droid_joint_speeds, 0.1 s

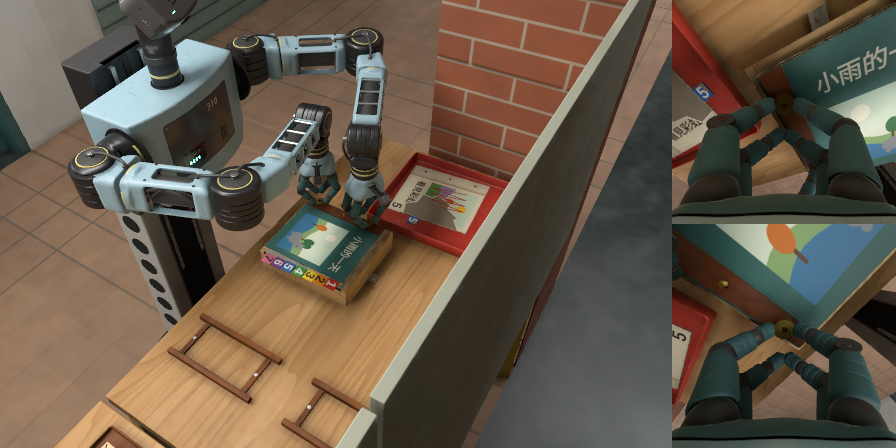R joints 90 -11 -96 90 -90 85 67, 306 145 93, 0 0 -100, -83 -56 1, 15, tips 18 -15 130, 19 16 131, -19 6 128, -19 -6 128. L joints 89 42 -95 109 -92 85 -52, 440 131 93, 0 -1 -100, -49 -87 1, 15, tips 19 16 131, 19 -16 131, -19 -6 127, -19 6 127. Torso joints 681. Base. Camera 901 -709 1048, -38 59 -71, 86 50 -5

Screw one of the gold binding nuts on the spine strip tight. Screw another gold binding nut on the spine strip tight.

[-0.01, 0.01, -0.01, -0.12, 0.00, -0.02, 2.14, 1.00, 0.000, 0.000, 0.000, 0.000, 0.000, 0.000, 0.000, 0.000, 0.000, 0.000, 0.000, 0.000, -0.02, -0.03, 0.03, -0.16, 0.03, 0.03, -2.38, 1.00, 0.000, 0.000, 0.000, 0.000, 0.000, 0.000, 0.000, 0.000, 0.000, 0.000, 0.000, 0.000, 0.000, 0.000, 0.000, 0.00]
